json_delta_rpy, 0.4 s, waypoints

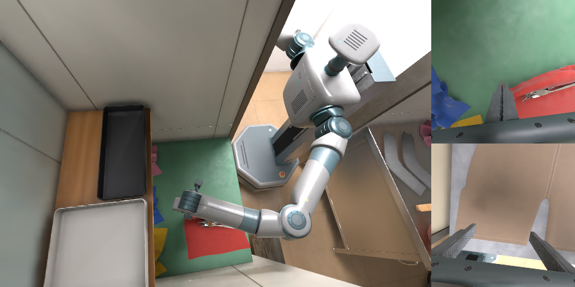R 492 -239 930, 0 0 -100, 0 -100 0, 128. L 681 449 853, 0 0 -100, -95 31 0, 2. Base. Camera 697 551 1850, -16 -38 -91, -98 14 12

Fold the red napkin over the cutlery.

{"right": {"position": {"x": -0.1, "y": 0.6, "z": 0.1}}, "left": {"position": {"x": 12.2, "y": 29.1, "z": 10.5}, "rotation": {"roll": 0.1, "pitch": 0.2, "yaw": -11.2}}}
